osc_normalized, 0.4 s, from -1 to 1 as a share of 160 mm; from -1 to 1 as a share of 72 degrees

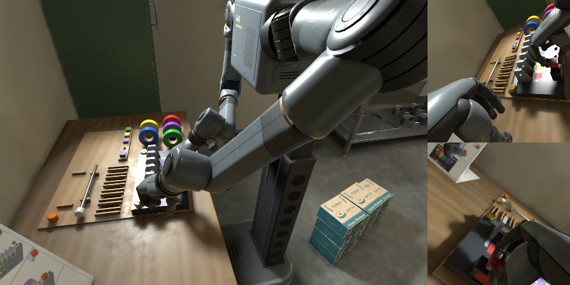R 346 76 101, -1 4 -100, 100 -6 -1, 17, tips 17 30 123, 25 63 124, 6 64 124, -14 43 56. L 418 279 182, 0 0 -100, -66 75 0, 32, tips 17 -22 123, 26 -71 125, 6 -72 125, -13 -41 67. Base. Camera 394 718 673, -20 -80 -56, -97 23 2

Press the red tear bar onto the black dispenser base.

[0.002, -0.001, -0.051, 0.000, 0.000, 0.000, 0.96, 0.000, 0.000, 0.000, 0.000, 0.000, 0.000, 0.000, 0.000, 0.000, 0.000, 0.000, 0.000, 0.000, 0.000, 0.000, 0.000, 0.000, 0.000, 0.32, 0.000, 0.000, 0.000, 0.000, 0.000, 0.000, 0.000, 0.000, 0.000, 0.000, 0.000, 0.000, 0.000, 0.000, 0.000]
